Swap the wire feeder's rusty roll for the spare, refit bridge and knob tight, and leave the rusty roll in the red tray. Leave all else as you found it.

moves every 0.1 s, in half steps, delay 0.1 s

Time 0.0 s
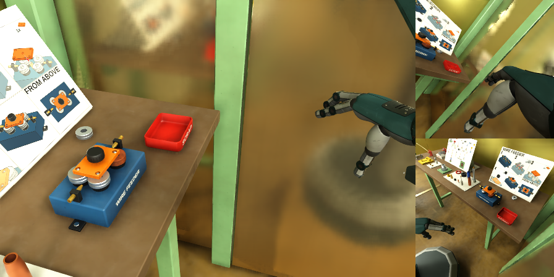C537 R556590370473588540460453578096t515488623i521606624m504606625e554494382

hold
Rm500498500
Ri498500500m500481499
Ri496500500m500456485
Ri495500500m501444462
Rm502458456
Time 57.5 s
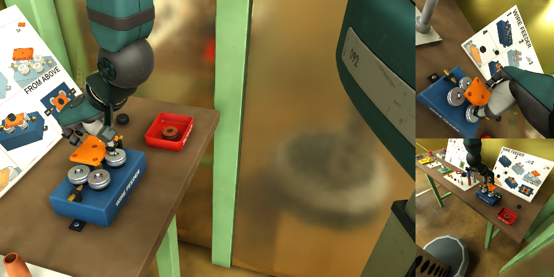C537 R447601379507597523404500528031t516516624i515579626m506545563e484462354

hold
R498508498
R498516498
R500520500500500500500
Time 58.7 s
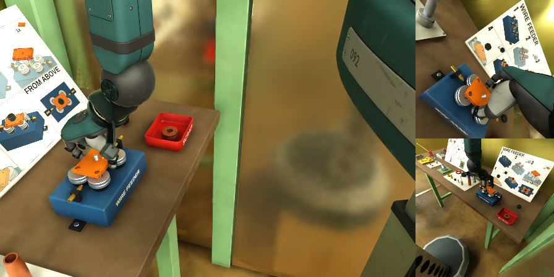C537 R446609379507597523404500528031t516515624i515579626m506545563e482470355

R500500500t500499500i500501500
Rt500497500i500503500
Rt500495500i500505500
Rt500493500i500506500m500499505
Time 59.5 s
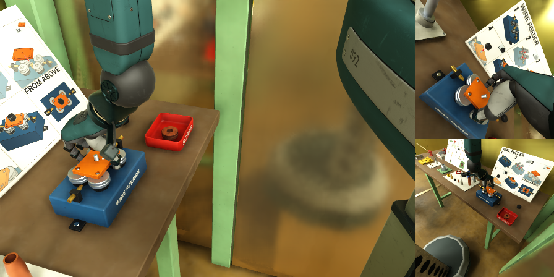C537 R446609379507597523404500528041t515508624i515586626m506543571e482470355

Rm500501503
hold
hold
R500486500
R500472502
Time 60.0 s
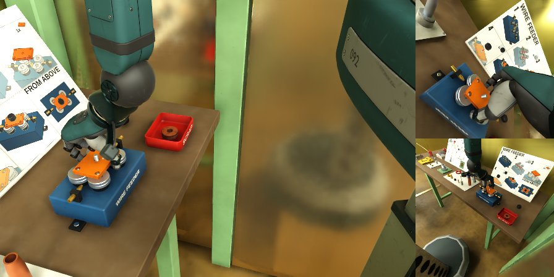C537 R446609379507597523404500528042t515508624i515586626m506544574e482470355

R502466514498504500500
R499470530496510500500t500504500i500496500
R496484559494520503500
R496498587492528505500t500504500
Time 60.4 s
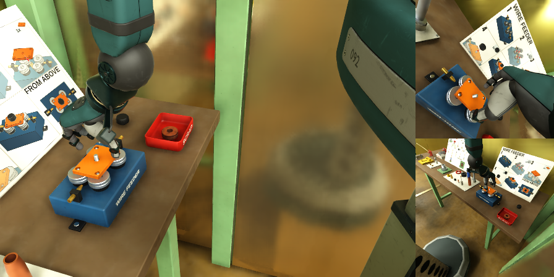C537 R446603382507597521405500531041t515508624i515585626m506544574e484464356

R497508601491532505500t500504500i500496500
R498512607491532505500t500504500i500496500m500500499
R498518609491532507500t500502500i500498500m500500501
R498526609491532507500t501505499i501494499m500500499
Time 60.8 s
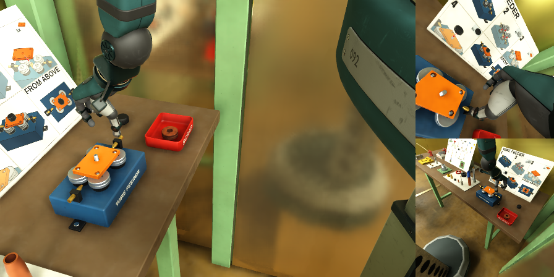C537 R445604402507599513414500552033t515514624i515580626m506544574e489468364

R498532607491530507500t501500500i500500499m500500501
R500536605493528507500t500499500i500501500
R499540599495526507500
R500540589495522507500
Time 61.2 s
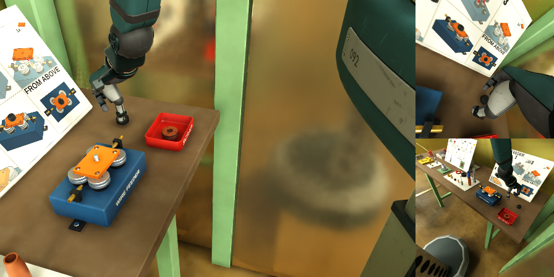C537 R444612427504600503430500571031t515515624i515579625m506544575e495485374

R501532566497516506500
R501520542498510504500
R500508520500506502500
R501502506
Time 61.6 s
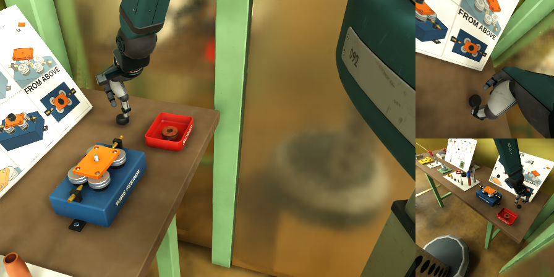C537 R444617439501600500438501578032t515514624i515579625m506544575e498495376

hold
hold
hold
R500508500t500503500i500498500m500500499
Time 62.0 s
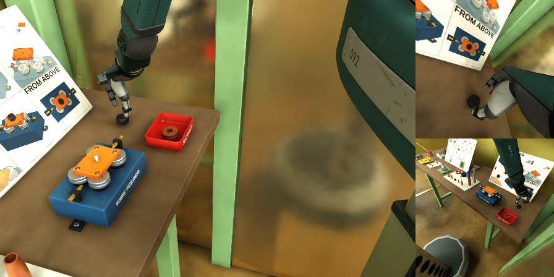C537 R444618439500600500438500579032t515514624i515579625m506544575e498496376

R500518500t500507499i500493499m500500498
R500526498t500502500i500498500m500500499
R500528498t500506500i500495500m500500499
R500524500t500498500i500501500m500500501
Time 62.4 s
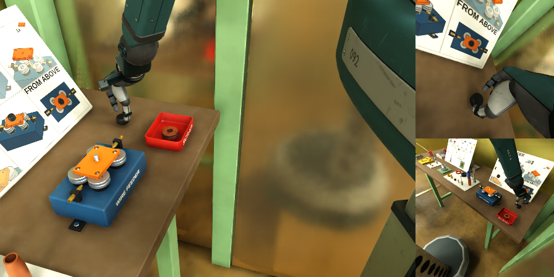C537 R444623439500600500438500579026t515519624i515575625m506544573e498501376

R500518500t500499500i500501500
R500510500
hold
hold
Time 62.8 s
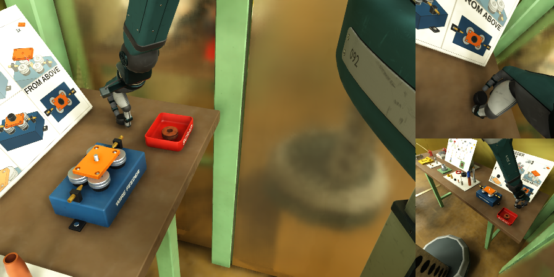C537 R444625439500600500438500579027t515518624i515576625m506544574e499504376

Rt500505500i500494500
Rt500501500i500499500
R500500500500500500500t500505500i500495500m500500499
Rt500508500i500495500m500500501
Rt500506500i500495500m500500501
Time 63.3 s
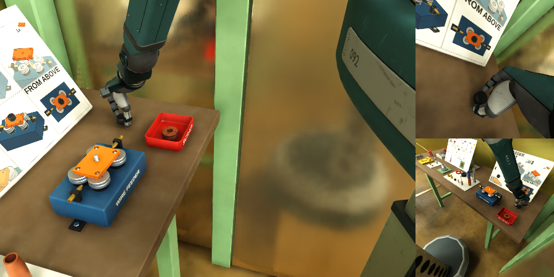C537 R444625439500600500438500579021t515521624i515572625m506544574e499504376

Ri500495500m500500501
Rt500503500i500495500
Rt500501500i500497500m500500499
Rt500506499i500494499m500500497
Rt501510497i501491497
Rm500500497
Rt501511497i502489497m500500497
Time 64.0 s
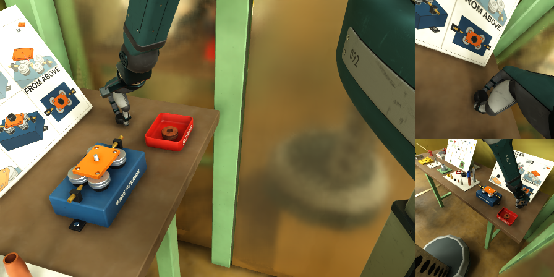C537 R444625439500600500438500579013t515527624i515567626m506543572e499504376

R500498500i501489498m500500497
R500486500m500500497
R500476500m500500497
R500470500
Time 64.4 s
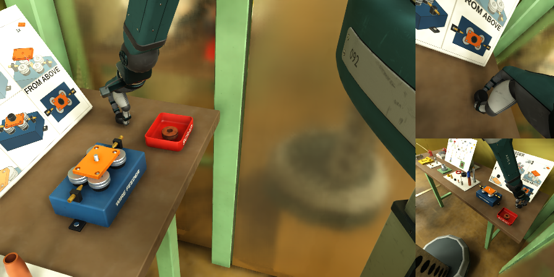C537 R444623439500600500438500579013t515527624i515567626m506544568e499501376

R500472500m500500497
R500482500
Rm500500497
hold
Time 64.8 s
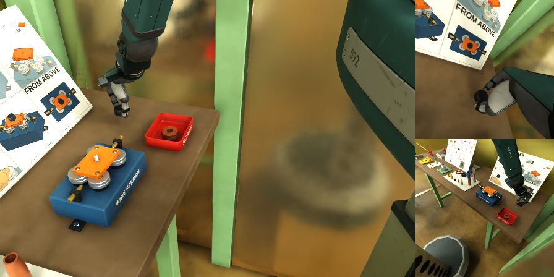C537 R444619439500600500438500579013t515527624i515567626m506544566e498497376

hold
Rt500510498i502489497m500501499
hold
hold
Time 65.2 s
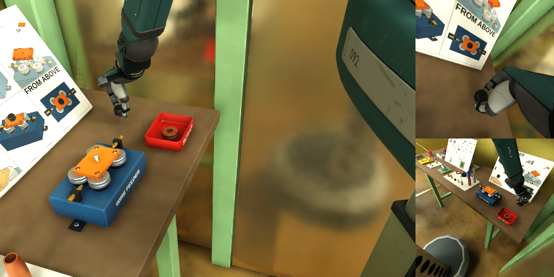C537 R444619439500600500438500579013t515527624i515566625m506544563e498497376

R500492486
R501482470500498500500
R502468445500494500500
R504458425502492500500
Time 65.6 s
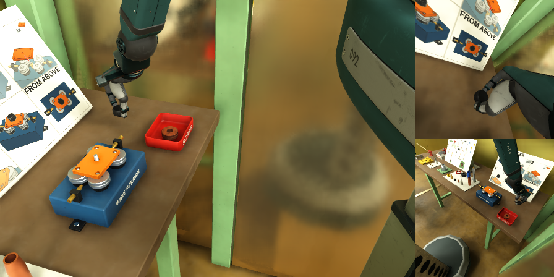C537 R444616435500600500437500578014t515527624i515566625m506545563e497493376

R504454409502490500500
R503454401500488500500
R503458397500488500500
R502464395500488500500
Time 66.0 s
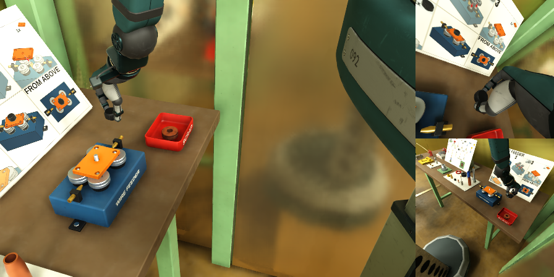C537 R445605413499600501430498572014t515527624i515566625m506545563e493472369

R502470393498486500500
R502474391500484500500
R502478393500484500500
R501484401498486500500
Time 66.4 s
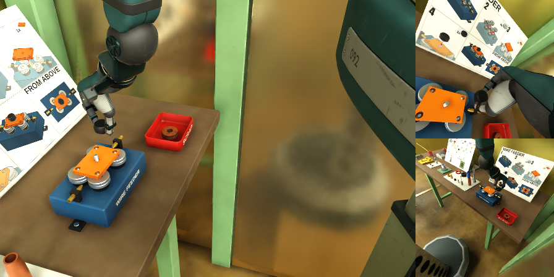C537 R446600393498600502424497565014t515527624i515566625m506545563e490464363

R500492426498488500500
R499500452500492500500t502512498
R497502476
hold
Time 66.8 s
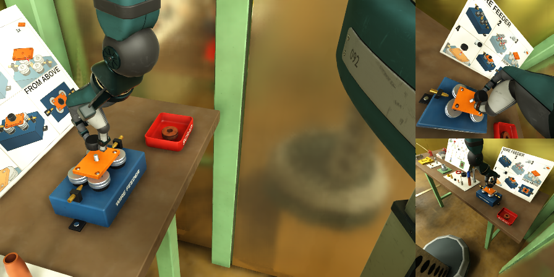C537 R447599380497600501419497559013t515527624i515566625m506545563e486460356

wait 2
R500500498500500500500
hold
R500500500
hold
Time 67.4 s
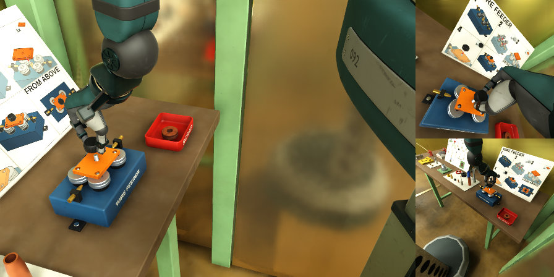C537 R446599379497600501419497559013t515527625i515566625m506545563e486460356

R500502500
R500508500498498496500
R498516502497498492500
R498518502
R500516500498500498500
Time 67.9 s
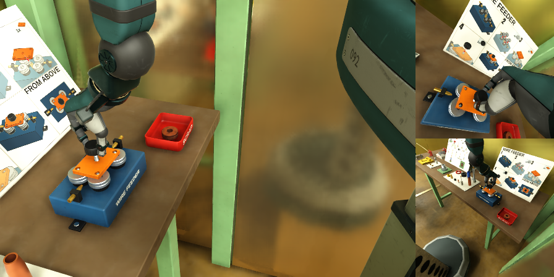C537 R446601379501600500418501558013t515527625i515566625m506545563e485461356

R500514500
R500512500
hold
Rt501508498i501493498
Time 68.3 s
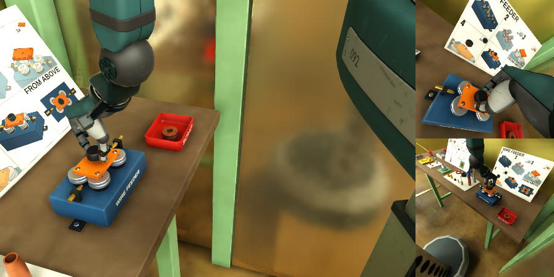C537 R446604379501600499419502558014t515527625i515566625m506545563e485464357

Rt500503499i500498499
Rt500499500i500501500
Rt500497500i500503500
Rt500495500i500505500
Rt500487500i500513500m500499505
Rt500489500i500510500m500500506
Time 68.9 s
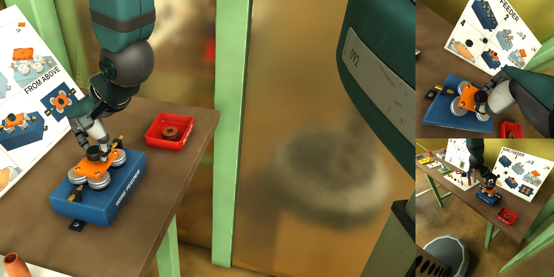C537 R446604379501600499419501558018t515523625i515569625m506545563e485464357

Rt500493500m500500506
Rt500499500m500500506
Rm500499505
hold
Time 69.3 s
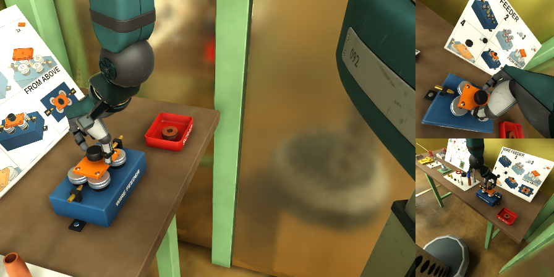C537 R446604379501600499419501558033t515514625i515579625m506544570e485464357

Rm500500502
hold
hold
R514500502500502502500
R528500503502504502500
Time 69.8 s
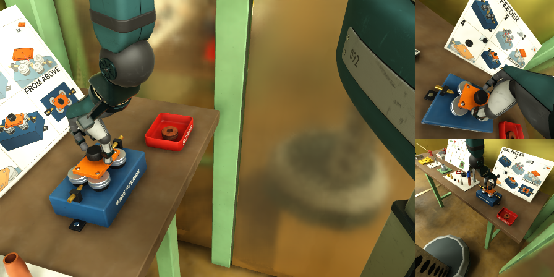C537 R446604379501600499419501558032t515514625i515579625m506544574e485464357

R534500498502504502500
R530502495
R525502491500502500500
R521502490
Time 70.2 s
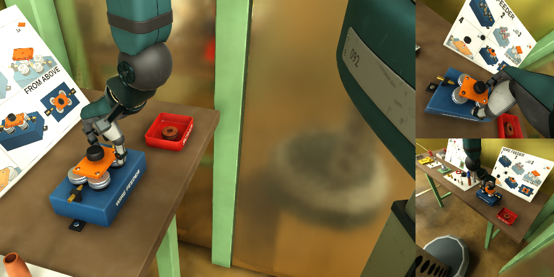C537 R453604379500600500420500560034t515514625i515582625m506544574e486464358

R519500486i500497500
R516500482i501495500
R512500479i501493501
R505500475500496500500i502492501
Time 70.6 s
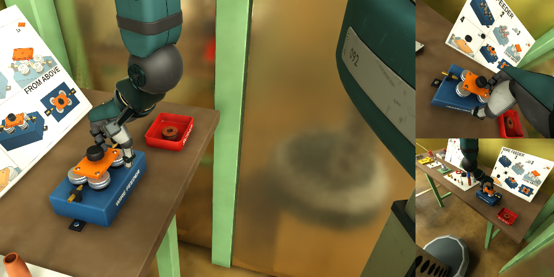C537 R457604376499600500421500561034t515514625i513584625m506544574e486464359

R497502472500494498500i503491501
R489502473500492498500
R481502478500492498500i503499500
R478504482500492500500i503503500
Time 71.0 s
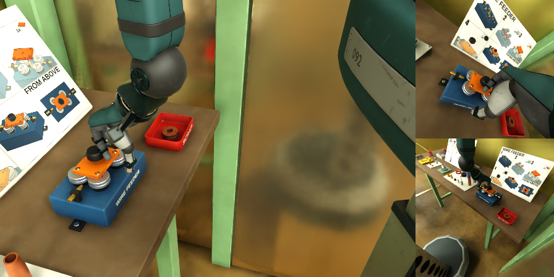C537 R457604372500600500419500558028t515514625i515571625m507544574e485463356

R475504489500494500500i502506500
R473504495i501509500
R474502501500496498500i500511500
R474502505i499513500
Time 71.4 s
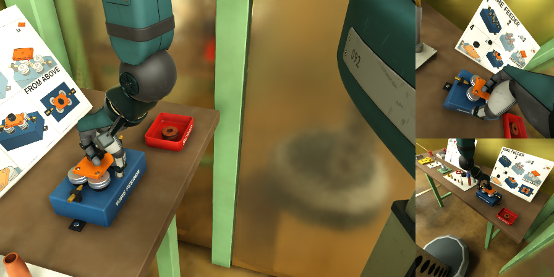C537 R453604370499600500417499556027t515514625i518570625m507544574e483464355

R477500513i499514500
R484500518500502500500i499511500
R490500521500504500500i498508500
R494500521
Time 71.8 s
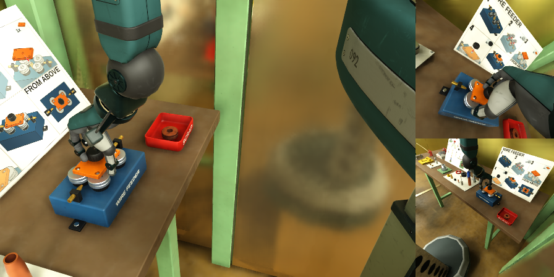C537 R449604372500600500417500555034t515514625i517583625m507544574e483464354

R500500520500504500500i498499500
R504500520500504500500i499494501
R510500517500506500500
R516500514i500494500
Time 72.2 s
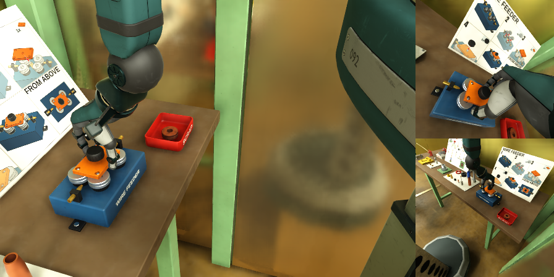C537 R450604377500600500419500558034t515514625i515583626m507544574e485464357

R519500510500504500500i500495500
R521500504500504500500i500494500
R522500498
R521500494i501493499
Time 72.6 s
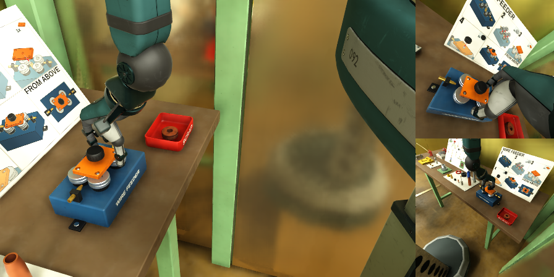C537 R453604378500600500420500560034t515514625i514583626m507544574e486464358

R519500490i501492499
R516500484i502491499
R511500477500498500500
R505500473500496500500i503493500
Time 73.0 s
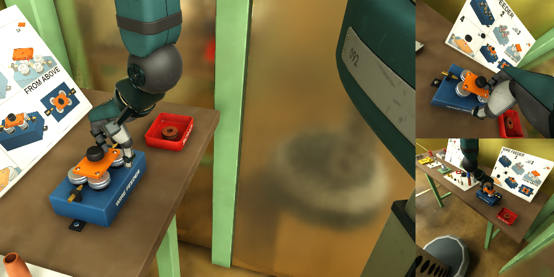C537 R457604377500600500421500561032t515514625i514579625m507544574e486464359

R497502474500494500500
R489502477500494500500
R484502480500492498500i502503501
R480504482500492498500i502506501
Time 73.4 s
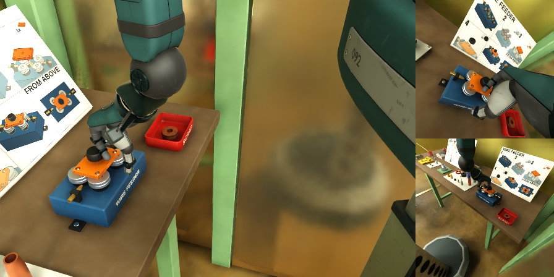C537 R457604372499600500419499559028t515514625i515571624m507544574e485463357

R476504487i501508501
R473504493500496500500i501510501
R474504501500496498500i500511501
R477502507i499513501
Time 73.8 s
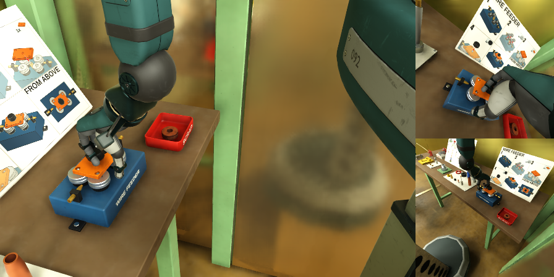C537 R452604370500600500416500555028t515514625i518572625m507544574e483464354

R479500512i499513501
R484500518500502500500i499510500
R490500519i498507500
R494500521500504500500i498503499
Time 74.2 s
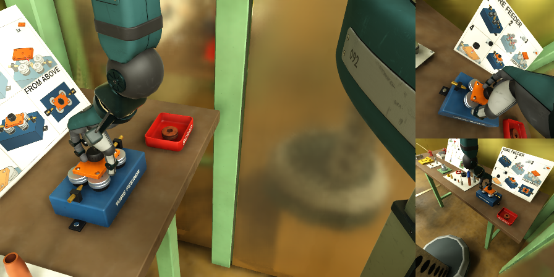C537 R449604373500600500417500555035t515514625i517585626m507544574e483464354

R500500520500506500500i498497500
R504500518i499494500
R503500512500502500500i500494500
Ri500495500
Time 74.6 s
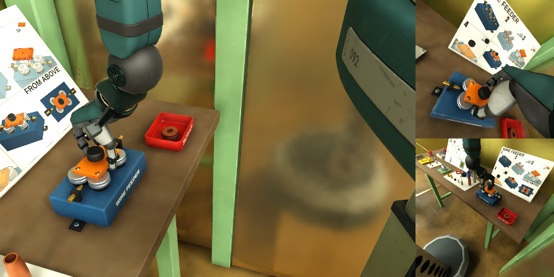C537 R449604377500600500418500558034t515514625i515582626m507544574e484464356

Ri500495500
hold
R504500502i500495499
R511500505500502500500
R517500506500504500500i500495499
R521500506500504500500
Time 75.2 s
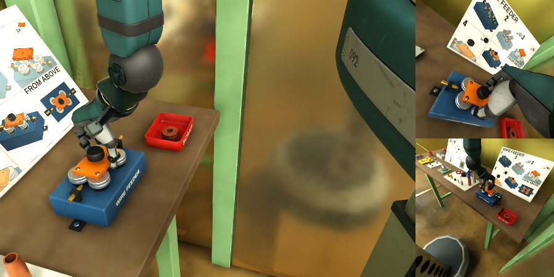C537 R450604377500600500419500558033t515514625i515581625m507544574e485464357

R523500504500504500500i500493500
R524500497
R523500491500502500500i501492500
R519500488i502491500
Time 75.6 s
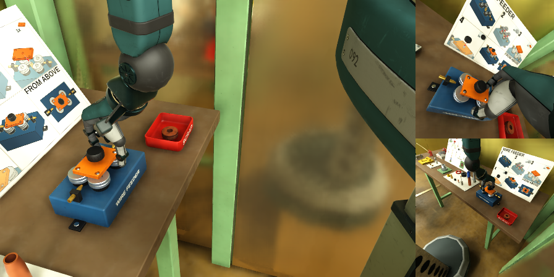C537 R454604378500600500420500560033t515514625i514582625m507544574e486464359

R516500482
R511500477500496498500i502492500
R503500475
R495502476500494500500i502497500
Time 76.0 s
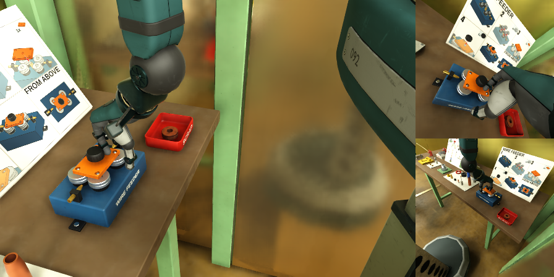C537 R457604376500600500420500561030t515514625i514576625m507544574e486464358

R489502477500494500500i502501500
R486502479500494500500i502503500
R480502484500494500500i502506500
R477504489500494498500i501508501
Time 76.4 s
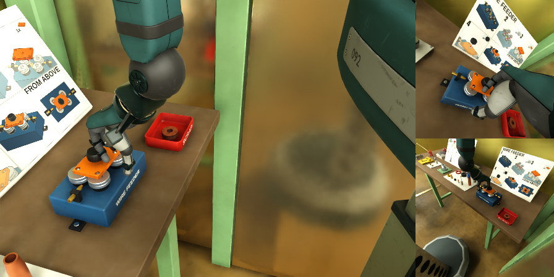C537 R456604371500600500418500558027t515514625i516570625m507544574e485464356

R475502495i500510501
R476502501500496500500i499511501
R477502507i499512501
R479502512500500500500i498513500
